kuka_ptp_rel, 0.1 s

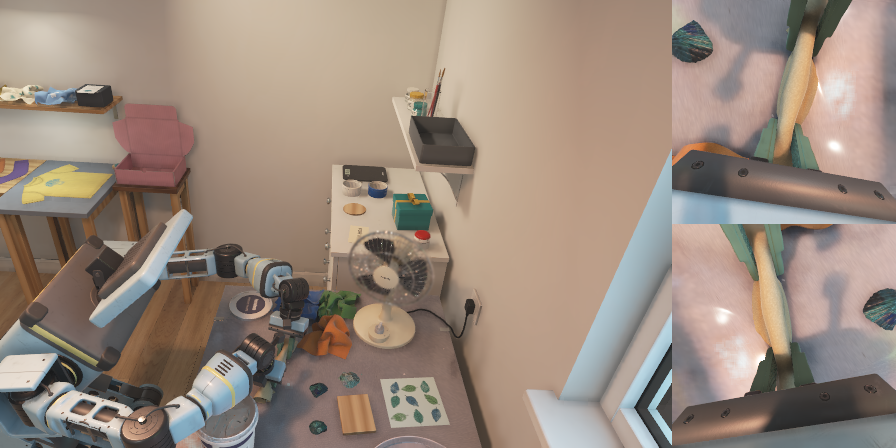R joints 140 25 -92 83 -76 73 -19, 629 -49 17, 8 34 -94, 97 -24 0, 20. L joints 133 17 -81 62 -75 89 -59, 659 63 16, -9 -34 -94, -97 25 0, 20. Torso joints 164. Base. Camera 786 -988 1129, 0 86 -52, 100 3 6

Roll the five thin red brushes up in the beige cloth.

R: PTP_REL {A1 0.02, A2 0.07, A3 0.01, A4 0.07, A5 0.00, A6 0.01, A7 0.01}
R: GRIP(16.8)
L: PTP_REL {A1 0.01, A2 0.01, A3 0.00, A4 0.05, A5 0.00, A6 0.00, A7 0.04}
L: GRIP(17.0)
